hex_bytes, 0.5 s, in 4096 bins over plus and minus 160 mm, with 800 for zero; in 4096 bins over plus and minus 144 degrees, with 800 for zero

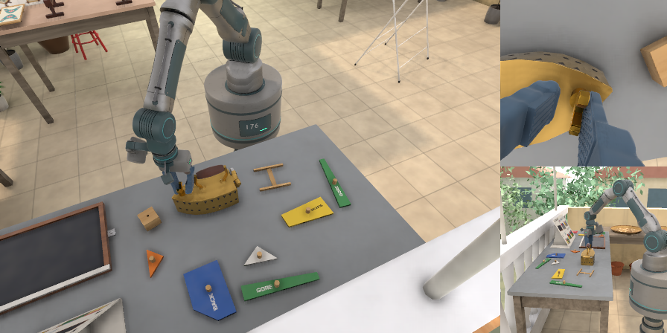R -243 687 527, 0 100 0, -99 0 11, 23. Base. Camera 793, -3 75 66, 100 4 0

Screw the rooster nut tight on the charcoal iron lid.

86585D67B7FF7FD63AADE800800800
